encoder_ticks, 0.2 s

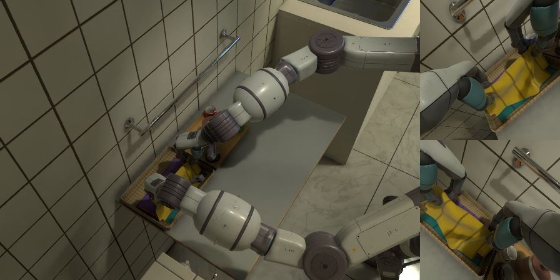R joints 111 -2 -99 59 -128 65 -106, 905 223 96, 3 0 -100, 100 -1 3, 0, tips 22 51 152, 30 70 154, 6 68 153. L joints 78 36 -28 64 59 -68 -22, 936 399 83, 2 -1 -100, -90 43 -3, 0, tips 22 -51 151, 30 -70 153, 6 -69 153. Torso joints 445. Base. Camera 507 987 1278, 24 -58 -78, -94 -35 -2
3311,2028,923,2722,593,2785,842,0,22,51,152,30,70,154,6,68,153,2933,2458,1730,2772,2721,1279,1798,0,22,-51,151,30,-70,153,6,-69,153,445,0,0,2048

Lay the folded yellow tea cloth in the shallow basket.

3287,2022,951,2689,572,2779,813,0,23,58,150,30,64,152,6,68,153,2947,2443,1722,2740,2713,1286,1786,1,23,-57,149,30,-66,152,6,-68,153,445,0,0,2048
